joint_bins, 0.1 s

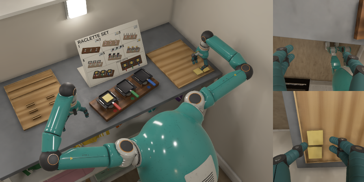R joints 121 130 -88 104 105 -93 6, 346 -569 66, 2 0 -100, 99 -10 2, 50, tips 0 -34 145, 12 33 146, -12 33 147. L joints 123 99 -58 117 -59 110 -41, 391 311 167, -2 -1 -100, -8 -100 1, 115, tips 0 67 145, 12 -66 146, -12 -65 146. Torso joints 347. Base. Camera -436 662 1431, 48 -43 -76, -63 -77 4

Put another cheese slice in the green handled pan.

128 129 128 129 128 129 128 105 128 127 128 128 129 128 128 129 128 128 128 128 128 128 128 128 234 128 128 128 128 128 128 128 128 128 128 128 128 128
